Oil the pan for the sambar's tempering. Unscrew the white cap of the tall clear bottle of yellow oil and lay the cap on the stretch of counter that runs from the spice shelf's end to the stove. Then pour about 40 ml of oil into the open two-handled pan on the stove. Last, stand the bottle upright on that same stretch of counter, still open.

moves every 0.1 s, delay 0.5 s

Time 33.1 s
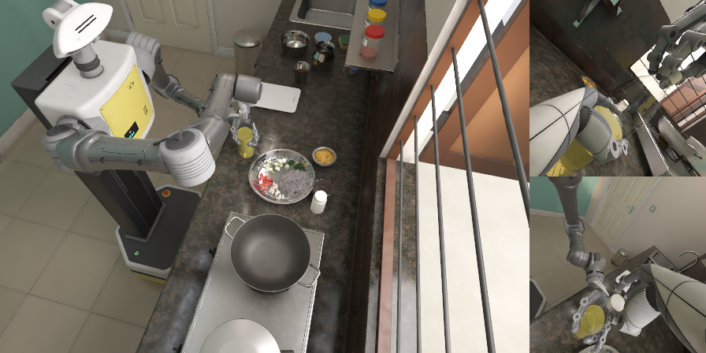C556 R487714464501600500484501599016t516535633i529572636m504563634r489546560e462646360 L485745456503511401400500496038t515473632i525404638m506433635r488419631e386758553

R497498498499459500500t506544473i493458481m499489493 Lt499475493
R499499498498459500500t503529480i495473487m498485490 Lt499476493i499508500m500507498r500501500
R500500498498460500500t502525484i495475489m499489493r500501500e499497544 Lt499476493r500496501
R500500498498460499500t497484508i501504501m502514511r500497511e496480544 Lt499477494
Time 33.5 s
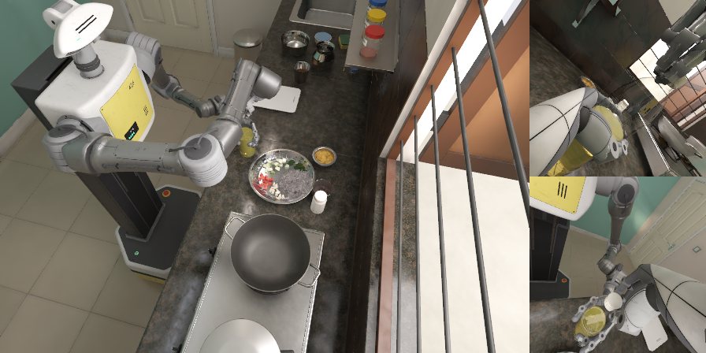C556 R487714464500600501434499575008t517537632i525573636m506549627r489546560e467659370 L486745456503511401400501497039t515473632i526404638m507432635r488417631e386758553

R499500498498462499500t497487508i500504501m502516513e493474540 Lt499477494m500508498r500501500
R499500498498476499500t498489507 Lt498478494i500504501r500507499
Rt499504499i499491498m500499500r500500502 Lt498478494
R500501496t503526485i497480492m499488492r500501498 Lt498478494m500509497r499500500
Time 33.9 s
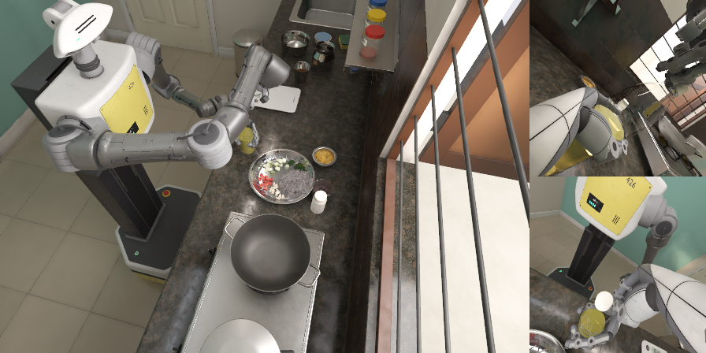C556 R486713464500600501403499526000t520557626i525560634m505542624r489546560e469663387 L486745456502512401400500497038t515472632i525403638m506432635r489420631e387758553

Rt506540470i495471486m498480486r500500497e499497501 Lt498478494i499507501r500496500
Rt505535475i495474487m498485489r500500497 Lt498478494
Rt505524484i496479491m500497498r500500497 Lt498478494m500508498r500501500
R499499500500500500500t503515490i497482493m501507505r500500497 L499498500501500500500t498478494r500506499
